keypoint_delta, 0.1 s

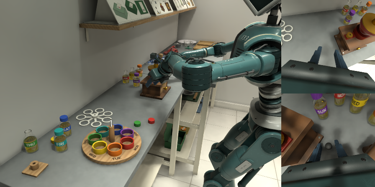R 107 530 1360, -63 74 -23, -34 1 94, 42. L 60 414 1029, -41 75 52, 79 1 61, 41. Base. Camera 547, 0 42 91, 100 -1 0

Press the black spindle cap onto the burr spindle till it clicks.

R500500500501500501501500501 L500500500 B500500500
